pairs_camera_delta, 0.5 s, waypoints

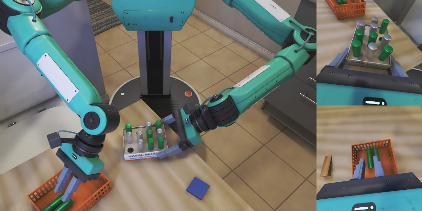R -233 212 659, -48 86 17, -74 -49 46, 22. L 4 104 816, -85 43 30, -13 -73 67, 97. Camera 696, 0 -68 -74

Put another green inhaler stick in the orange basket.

R: position x=+61 y=-93 z=+28 rotation rx=+28.0 ry=+9.6 rz=-21.5 | L: position x=+0 y=+0 z=+1 rotation rx=+0.0 ry=-0.1 rz=+0.0 grip=-5
